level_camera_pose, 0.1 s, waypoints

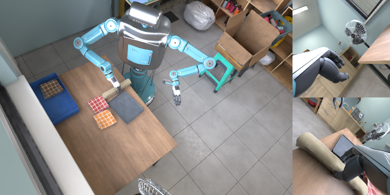R -47 1484 884, 7 99 -8, 64 -10 -76, 28, tips 15 22 124, 21 64 126, 4 64 126. L 423 1391 741, 12 77 -63, -14 64 75, 28, tips 15 -25 125, 21 -68 125, 4 -68 125. Base. Camera 1505, 12 87 48, 99 -13 0
R488871471507599492564490424028t500500500i500500500m500500500 L606848435512577437486564575028t500500500i500500500m500500500 B500500500

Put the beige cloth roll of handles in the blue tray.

R488868471507599492564490424014t502526493i499483494m500490497 Lt500501500
